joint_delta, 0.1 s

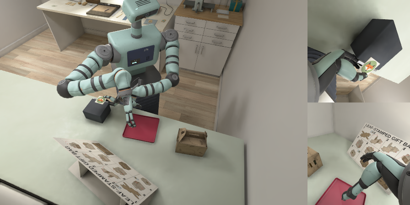R joints 72 70 -41 125 92 -112 149, 528 -202 201, 27 39 -88, 78 -62 -3, 81, tips 12 -18 99, 18 97 99, 3 98 101. L joints 78 -5 -68 77 121 -69 146, 233 -303 76, -71 -70 0, 0 0 100, 22, tips 13 -22 105, 18 -56 105, 3 -57 105. Torso joints 212. Base. Camera 993 -359 872, -58 30 -76, 44 90 2

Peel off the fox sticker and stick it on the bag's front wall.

Rt500500500i500500500m500500500 L500499501497502498497501t500500500i500500500m500500500 B500500500
